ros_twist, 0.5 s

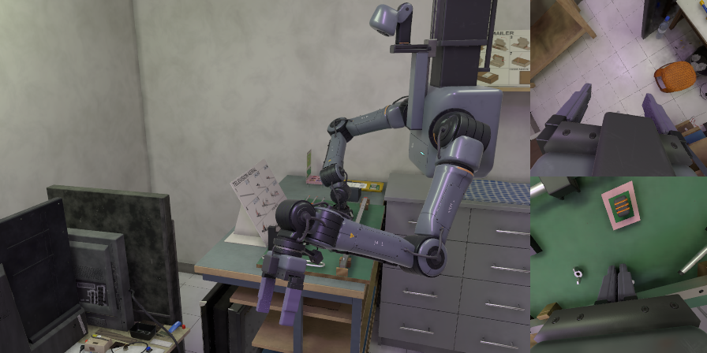R 314 -182 28, 0 0 -100, -39 -92 0, 7. L 525 622 243, 21 42 -88, 53 -81 -26, 94. Base. Camera 473 1399 769, 8 -96 -28, -100 -8 -2

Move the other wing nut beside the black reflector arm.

right_twist: {linear: {x: 0.007, y: 0.012, z: 0.065}, angular: {x: -0.08, y: -0.07, z: 0.42}}
right_gripper: {position: 0.000}
left_twist: {linear: {x: 0.000, y: 0.000, z: 0.000}, angular: {x: 0.00, y: 0.00, z: 0.00}}
left_gripper: {position: 0.094}
cmd_vel: {linear: {x: 0.000, y: 0.000}, angular: {z: 0.000}}
